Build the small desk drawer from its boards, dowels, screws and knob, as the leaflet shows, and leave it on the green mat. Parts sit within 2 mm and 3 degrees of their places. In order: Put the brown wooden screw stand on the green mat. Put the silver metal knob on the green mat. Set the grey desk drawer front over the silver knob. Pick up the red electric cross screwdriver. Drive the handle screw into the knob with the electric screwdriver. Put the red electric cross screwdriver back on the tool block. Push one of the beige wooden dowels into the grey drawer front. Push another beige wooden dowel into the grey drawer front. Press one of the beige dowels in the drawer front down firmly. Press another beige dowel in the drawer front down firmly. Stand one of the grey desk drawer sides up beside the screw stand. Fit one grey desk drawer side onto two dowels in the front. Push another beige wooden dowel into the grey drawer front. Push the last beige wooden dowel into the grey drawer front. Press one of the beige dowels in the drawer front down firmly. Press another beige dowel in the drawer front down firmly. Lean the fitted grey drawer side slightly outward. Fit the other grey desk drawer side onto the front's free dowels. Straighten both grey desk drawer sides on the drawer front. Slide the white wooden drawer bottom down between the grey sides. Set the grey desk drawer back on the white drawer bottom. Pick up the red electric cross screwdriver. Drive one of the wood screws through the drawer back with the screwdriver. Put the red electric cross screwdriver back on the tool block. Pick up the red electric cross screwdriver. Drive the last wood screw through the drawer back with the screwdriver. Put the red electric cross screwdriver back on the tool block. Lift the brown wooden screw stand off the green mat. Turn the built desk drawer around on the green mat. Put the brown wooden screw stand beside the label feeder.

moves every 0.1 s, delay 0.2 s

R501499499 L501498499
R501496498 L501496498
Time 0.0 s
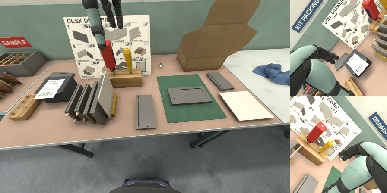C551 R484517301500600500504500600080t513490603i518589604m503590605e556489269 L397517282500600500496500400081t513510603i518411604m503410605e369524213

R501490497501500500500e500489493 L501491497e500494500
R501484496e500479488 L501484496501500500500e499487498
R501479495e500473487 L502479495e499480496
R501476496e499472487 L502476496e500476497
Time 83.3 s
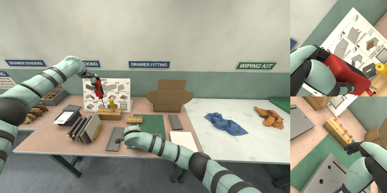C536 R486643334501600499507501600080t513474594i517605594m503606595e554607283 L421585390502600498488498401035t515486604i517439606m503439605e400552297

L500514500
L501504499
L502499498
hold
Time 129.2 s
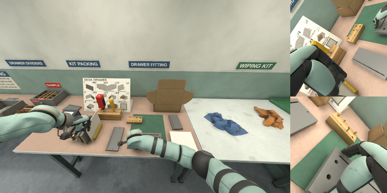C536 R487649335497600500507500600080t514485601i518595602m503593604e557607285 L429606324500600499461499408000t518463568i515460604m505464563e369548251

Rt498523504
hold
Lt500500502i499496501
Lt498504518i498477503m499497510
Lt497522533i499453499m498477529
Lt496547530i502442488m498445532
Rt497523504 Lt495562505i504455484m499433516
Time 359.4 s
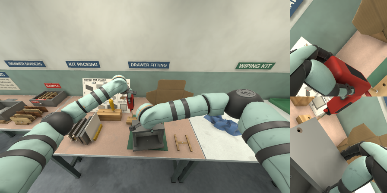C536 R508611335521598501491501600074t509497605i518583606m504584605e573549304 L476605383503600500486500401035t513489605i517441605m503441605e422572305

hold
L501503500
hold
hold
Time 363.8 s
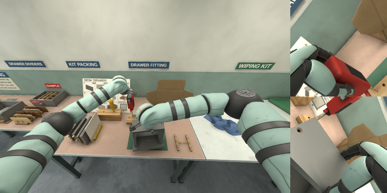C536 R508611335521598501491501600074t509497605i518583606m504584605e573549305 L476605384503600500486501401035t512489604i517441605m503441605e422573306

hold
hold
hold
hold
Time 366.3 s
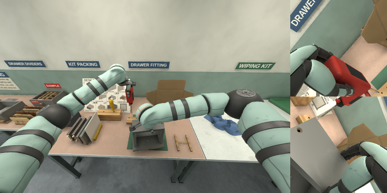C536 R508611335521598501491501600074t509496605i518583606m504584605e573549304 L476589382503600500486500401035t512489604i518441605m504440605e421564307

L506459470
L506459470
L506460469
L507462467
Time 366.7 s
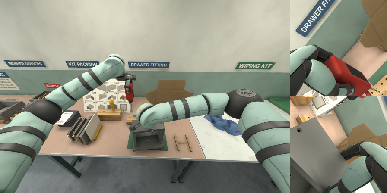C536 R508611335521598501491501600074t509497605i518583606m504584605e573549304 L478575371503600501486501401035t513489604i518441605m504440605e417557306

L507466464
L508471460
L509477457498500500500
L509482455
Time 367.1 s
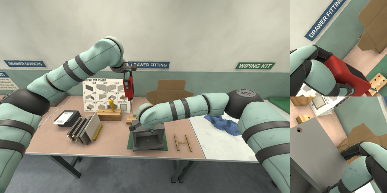C536 R508611335521598501491501600074t509497605i518583606m504584605e573549304 L480559356503600501486501401035t513489605i518441605m504440605e414546304

L508488458
L507494465
L505503478e499495498
L502510492e500507502
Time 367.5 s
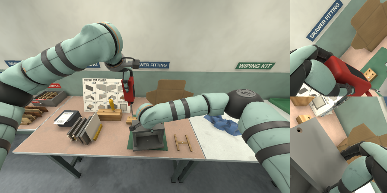C536 R508611335521598501491501600074t509497605i518583606m504584605e573549305 L484552338503600500486500401035t513489605i518441605m504441605e410535301

L501507499
hold
L501498499
hold
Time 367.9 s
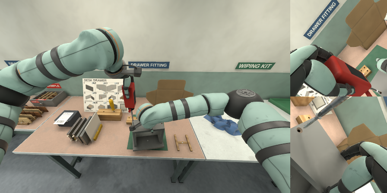C536 R508611335521598501491501600074t509496605i518583606m504584605e573549305 L485555332503600499486500401035t513489605i518441605m504441605e410535301

hold
L500498500
L500499500
L499501500
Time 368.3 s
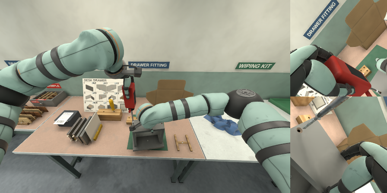C536 R508611335521598501491501600074t509497605i518583606m504584605e573549305 L485555332503600499486499401035t513489605i518441605m504441605e410535301

L499502500
L500501499
L501501499
L501501500
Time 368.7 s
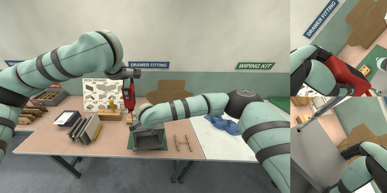C536 R508611335521598501491501600074t509497605i518583606m504584605e573549305 L484557332503600499486499401035t513489605i518441605m504441605e409535301

L501502500
L501503500
L501504499
L501504499
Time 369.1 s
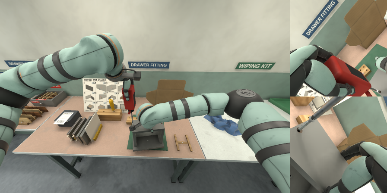C536 R508611335521598501491501600074t509497605i518583606m504584605e573549305 L484558332503600499486499401035t513489605i518441605m504441605e409536301

L500503500
L500502500
L501502500
L501502500
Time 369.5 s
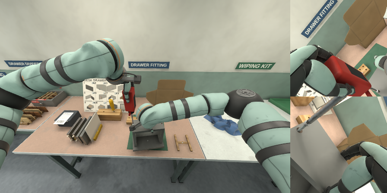C536 R508611335521598501491501600074t509497605i518583606m504584605e573549305 L484561332503600499486499401035t513489605i518441605m504441605e409538301

hold
hold
hold
L501499500
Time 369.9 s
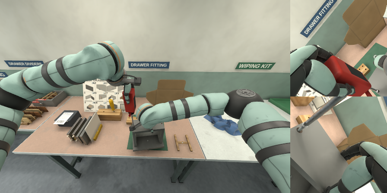C536 R508611335521598501491501600074t509497605i518583606m504584605e573549305 L485562332503600499486499401035t513489605i518441605m504441605e409539301

L501501500
L501502499
L501503499
hold
L501503501
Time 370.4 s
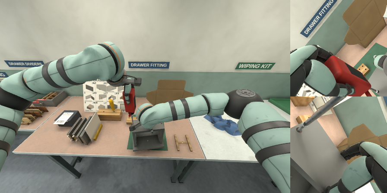C536 R507611335521598501491501600074t510496605i518583606m504584605e573549305 L485562332503600499486500401035t513489605i518441605m504441605e409539301

hold
L501503500
hold
L502504500
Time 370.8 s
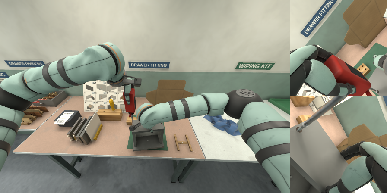C536 R507611336521598501491501600074t510496605i518583606m504584605e573549305 L485562332503600499486500401035t515489605i518441605m504441605e409539301

hold
hold
L501503500
Lt501453479m500515494
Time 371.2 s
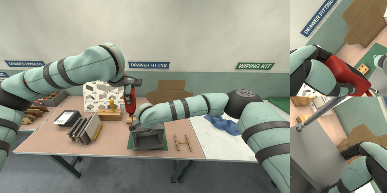C536 R507611336521598501491501600074t511496605i518583606m504584605e573549305 L485563333503600499486500401035t516489605i517441605m504442605e409539302

hold
L501504500
hold
Lt500453480
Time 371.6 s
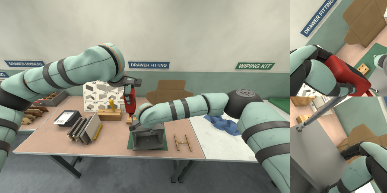C536 R507611336521598501491501600074t511496605i518583606m504584605e573549305 L485563332503600499486500401035t516489605i517441605m504442605e409539302

L502503500
hold
hold
hold
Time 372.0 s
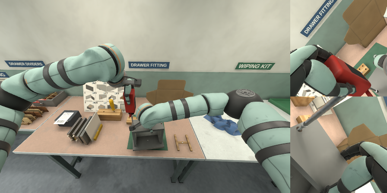C536 R507611336521598501491501600074t511496605i518583606m504584605e573549305 L485563333503600499486500401035t515489604i517441605m504441605e409539302

hold
L501503500
hold
hold
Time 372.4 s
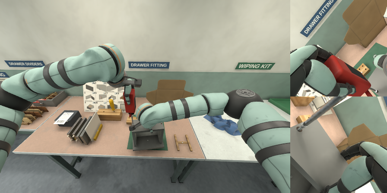C536 R507611336521598501491501600074t511496605i518583606m504584605e573549305 L485563332503600499486500401035t515489604i517441605m504441605e409539302

Lt500453480
hold
hold
hold
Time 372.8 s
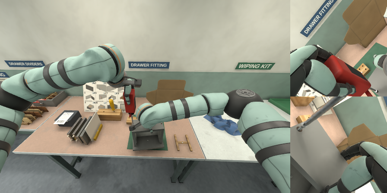C536 R507611336521598501491501600074t512496605i518583606m504583605e573549305 L485563333503600499486500401035t515489604i517441605m504441605e409539302

hold
hold
hold
hold
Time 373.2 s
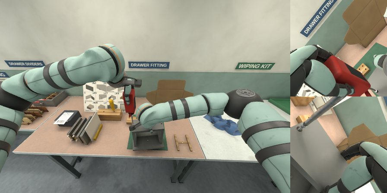C536 R507611335521598501491501600074t512496605i518583606m504583605e573549305 L485563333503600499486500401035t513489604i517441605m504441605e409539302

hold
hold
hold
hold
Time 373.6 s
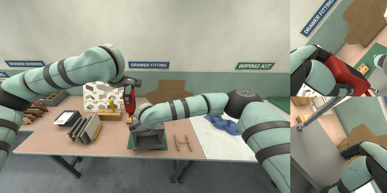C536 R507611335521598501491501600074t512496605i518583606m504583605e573549305 L485563333503600499486500401035t513489604i517441605m504441605e409540302

hold
hold
hold
hold
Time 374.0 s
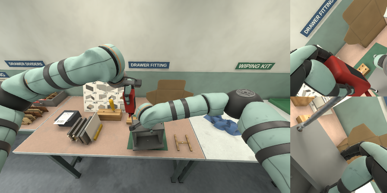C536 R507611335521598501491501600074t512496605i518583606m504583605e573549305 L485563333503600499486500401035t513489604i517441605m504441605e409540302

hold
hold
hold
hold
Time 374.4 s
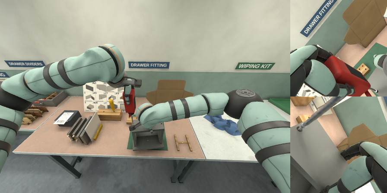C536 R507611335521598501491501600074t512496605i518583606m504583605e573549305 L485563333503600499486500401035t513489604i517441605m504441605e409540302

hold
hold
hold
hold
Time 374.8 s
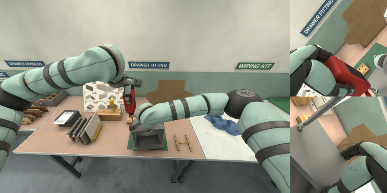C536 R507611335521598501491501600074t512496605i518583606m504583605e573549305 L485563332503600499486500401035t513489604i517441605m504441605e409540302

hold
hold
hold
hold
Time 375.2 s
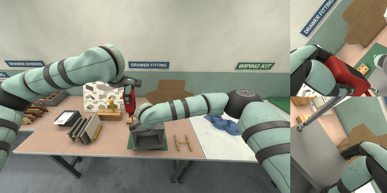C536 R507611335521598501491501600074t512496605i518583606m504583605e573549305 L485563332503600499486500401035t513489604i517441605m504441605e409540302

hold
hold
hold
hold
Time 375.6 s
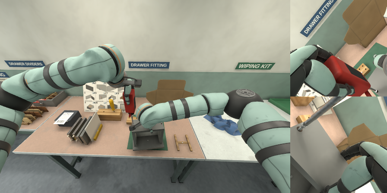C536 R507611335521598501491501600074t512496605i518583606m504583605e573549305 L485563332503600499486500401035t513489604i517441605m504441605e409540302

hold
hold
hold
hold
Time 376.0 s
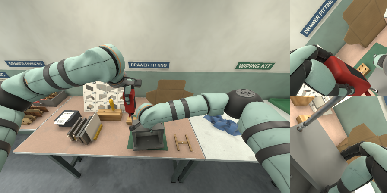C536 R507611335521598501491501600074t512496605i518583606m504583605e573549305 L485563332503600499486500401035t513489604i517441605m504441605e409540302

hold
hold
hold
hold
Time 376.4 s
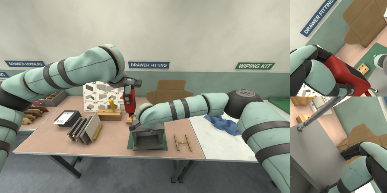C536 R507611335521598501491501600074t512496605i518583606m504583605e573549305 L485563332503600499486500401035t513489604i517441605m504441605e409540302

hold
hold
hold
hold
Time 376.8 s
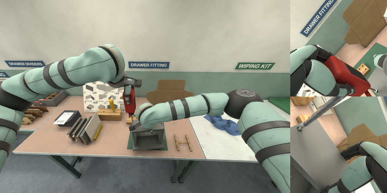C536 R507611335521598501491501600074t512496605i518583606m504583605e573549305 L485563332503600499486500401035t513489604i517441605m504441605e409540302

hold
hold
hold
hold
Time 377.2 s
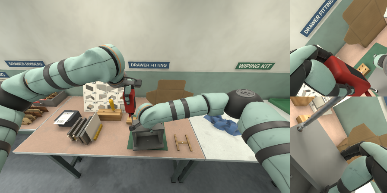C536 R507611335521598501491501600074t512496605i518583606m504583605e573549305 L485563332503600499486500401035t513489604i517441605m504441605e409540301

hold
hold
hold
hold
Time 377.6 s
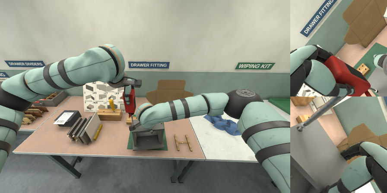C536 R507611335521598501491501600074t512496605i518583606m504583605e573549305 L485563332503600499486500401035t513489604i517441605m504441605e409540301

hold
hold
hold
hold
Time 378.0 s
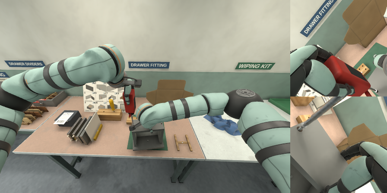C536 R507611335521598501491501600074t512496605i518583606m504583605e573549305 L485563332503600499486500401035t513489604i517441605m504441605e409540301

hold
hold
hold
L501503499
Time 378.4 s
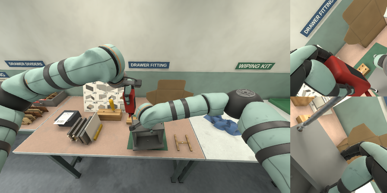C536 R507611335521598501491501600074t512496605i518583606m504583605e573549305 L485563332503600499486500401035t513489604i517441605m504441605e409540301

L501504499
L501505500
hold
L502506500
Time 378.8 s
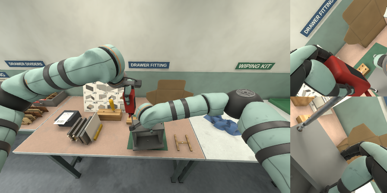C536 R507611335521598501491501600074t512496605i518583606m504583605e573549305 L485563332503600500486500401035t513489604i517441605m504441605e408540302

hold
hold
hold
L501506500
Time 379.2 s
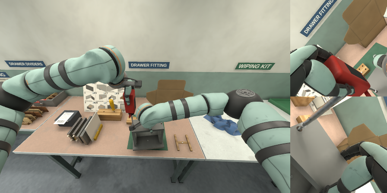C536 R507611336521598501491501600074t512496605i518583606m504583605e573549305 L485564333503600500486500401035t513489604i517441605m504441605e409540302

L501506500
hold
hold
hold
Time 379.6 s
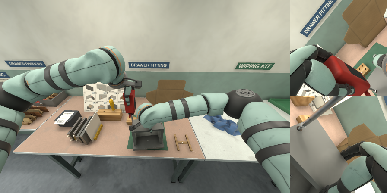C536 R507611336521598501491501600074t513496605i518583606m504583605e573549305 L485564333503600500486500401035t513489604i517441605m504441605e409540302

L501506500
hold
hold
L502506500
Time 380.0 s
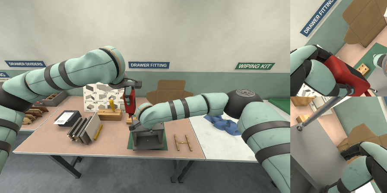C536 R507611336521598501492501600074t513496605i518583606m504583605e573549305 L485564333503600500486500401035t513489604i517441605m504441605e409540302

hold
hold
L501506500
hold
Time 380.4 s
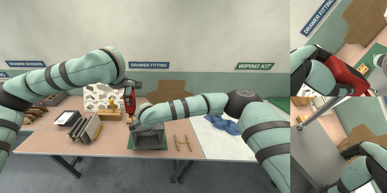C536 R507611336521598501492501600074t513496605i517583606m504583605e573549305 L485564333503600500486500401035t513489604i517441605m504441605e409540302

L501506500
hold
hold
L502506500
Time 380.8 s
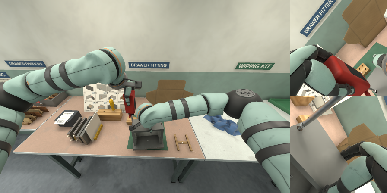C536 R507611336521598501492501600074t513496605i517583606m504583605e573549305 L485564333503600500486500401035t513489604i517441605m504441605e409540302

hold
L501506500
L501506500
hold
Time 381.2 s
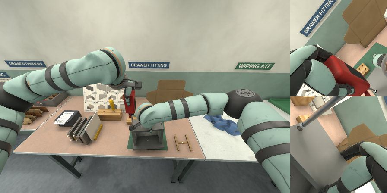C536 R507611336521598501492501600074t514496605i517583606m504583605e573549305 L485565333503600500487500401035t513489604i517441605m504441605e409540302

hold
hold
L501506500t501453480i499532485m501515495
hold
